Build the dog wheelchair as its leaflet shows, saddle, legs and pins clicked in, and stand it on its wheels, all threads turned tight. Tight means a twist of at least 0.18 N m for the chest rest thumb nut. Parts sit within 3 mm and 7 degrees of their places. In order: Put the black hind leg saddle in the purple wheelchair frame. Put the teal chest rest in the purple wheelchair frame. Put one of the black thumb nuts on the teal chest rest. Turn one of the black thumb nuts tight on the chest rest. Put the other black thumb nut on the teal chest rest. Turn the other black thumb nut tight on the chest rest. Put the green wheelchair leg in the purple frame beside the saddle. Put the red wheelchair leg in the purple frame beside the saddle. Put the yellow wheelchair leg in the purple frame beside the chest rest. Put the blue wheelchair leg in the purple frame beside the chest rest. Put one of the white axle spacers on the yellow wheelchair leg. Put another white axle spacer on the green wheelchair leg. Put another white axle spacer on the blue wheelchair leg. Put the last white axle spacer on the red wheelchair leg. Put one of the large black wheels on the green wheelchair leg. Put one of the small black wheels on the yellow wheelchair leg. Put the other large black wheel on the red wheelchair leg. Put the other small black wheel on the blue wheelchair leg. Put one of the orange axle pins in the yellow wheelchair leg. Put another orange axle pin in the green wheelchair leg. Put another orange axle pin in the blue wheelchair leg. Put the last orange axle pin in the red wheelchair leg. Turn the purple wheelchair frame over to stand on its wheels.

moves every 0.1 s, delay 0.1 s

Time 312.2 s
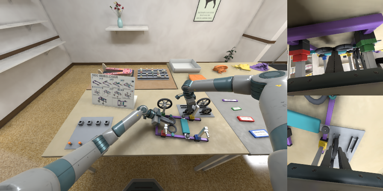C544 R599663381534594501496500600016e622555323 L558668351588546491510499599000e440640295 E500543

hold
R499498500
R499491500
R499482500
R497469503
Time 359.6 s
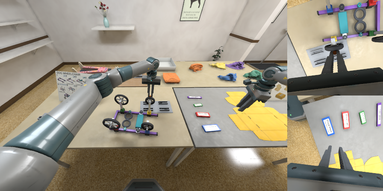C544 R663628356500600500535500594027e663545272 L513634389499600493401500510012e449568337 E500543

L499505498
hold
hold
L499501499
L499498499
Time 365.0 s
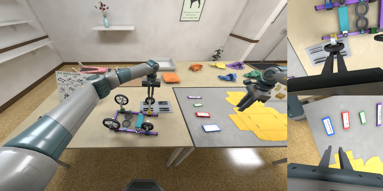C544 R663628357500600500535500594027e663545272 L514637390500600501401500511012e446570337 E500543

hold
hold
L499500499
L499496499
L499495499
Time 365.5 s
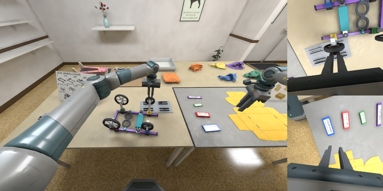C544 R663628357500600500535500594027e662545273 L514638390500600501401500511012e446571337 E500543

hold
hold
L499497499
L499498499500500500512
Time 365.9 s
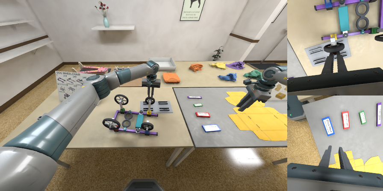C544 R663628356500600500535500594027e662545272 L514638390500600501401500511012e446570337 E500543

hold
hold
hold
L499499499
L499491500
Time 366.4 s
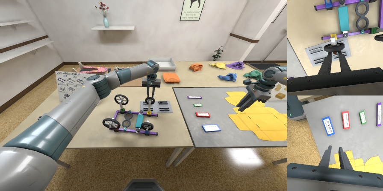C544 R663628356500600500535500594027e662545272 L514638390500600501401500511024e446570337 E500543

L498481500
L494470500
L486465498500500500506
L470468493
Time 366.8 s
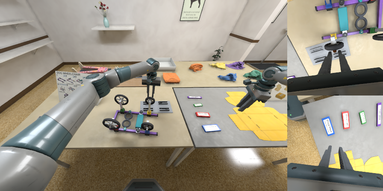C544 R663628356500600500535500594027e662545272 L513633390500600501401500511024e445567337 E500543

L454477486
L437488479
L427494474
L422498471
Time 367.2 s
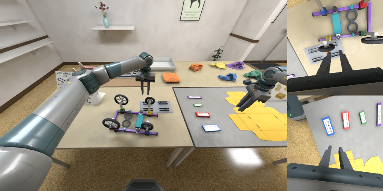C544 R663628356500600500535500594027e662545272 L501624387500600501401500511030e430564337 E500543

L421499469e424510479
L421500469e426510474
L421500469e428506470
L420500470
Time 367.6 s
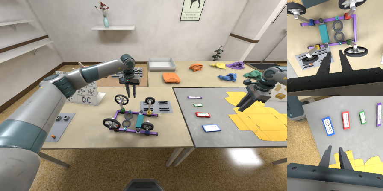C544 R663628356500600500535500594027e663545272 L475624377500600502401500511030e404566330 E500543

L420500470
L420500470
L420500469
L420501470
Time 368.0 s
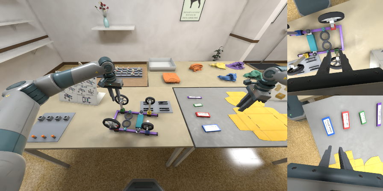C544 R663628357500600500535500594027e663545272 L449624367500600501401500511030e380567317 E500543

L421502470
L422507471
L424512471
L425518471
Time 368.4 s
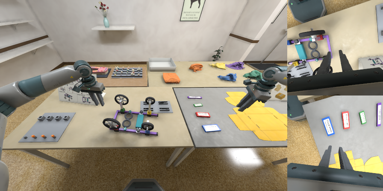C544 R664628357500600500535500594027e663545272 L420625356500600501401500511030e357566293 E500543

L425523472
L426526472
L426528472e473494446
L426529472
